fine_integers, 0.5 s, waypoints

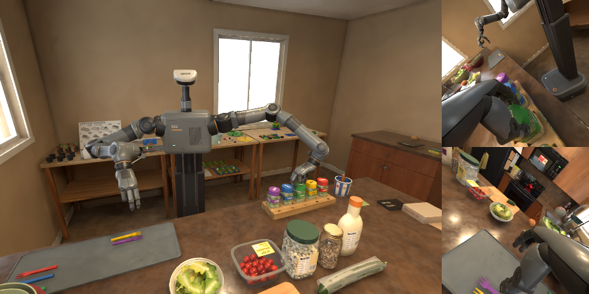R 518 -218 204, 1 1 -100, 94 35 1, 70, tips 17 3 124, 27 90 125, 6 90 125, -13 40 67. L 318 614 127, 0 -1 -100, -18 98 -1, 44, tips 23 -16 123, 26 -73 124, 6 -79 125, -14 -42 56. Base. Camera 1322 37 701, -94 12 -32, 13 99 1
51816,-21807,20416,17881,25815,221,7005,1721,338,12369,2747,8953,12461,560,9032,12455,-1311,4027,6653,31786,61427,12704,2797,-31264,128,4361,2289,-1577,12332,2595,-7323,12382,560,-7853,12467,-1350,-4221,5635,0,0,0

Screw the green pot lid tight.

52014,-21763,20359,17888,25825,186,7033,1735,347,12372,2761,8940,12459,560,9051,12457,-1321,4026,6664,32307,61666,12528,-2450,-31330,111,1650,993,-3521,11914,2478,-6333,12259,560,-6168,12073,-1337,-4223,5621,-7,0,9
